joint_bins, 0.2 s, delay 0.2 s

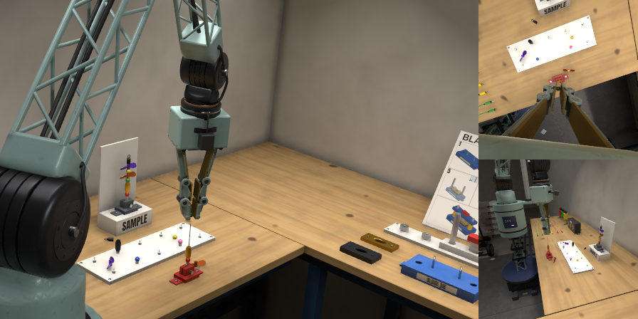R joints -23 40 112 3 27 -43, 691 282 183, 1 3 -100, 89 -45 0, 11. Torso joints 241. Base. Camera -581 -853 940, 74 58 -34, 64 -76 9

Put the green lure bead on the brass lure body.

128 128 127 128 129 129 0 128 128 128 128
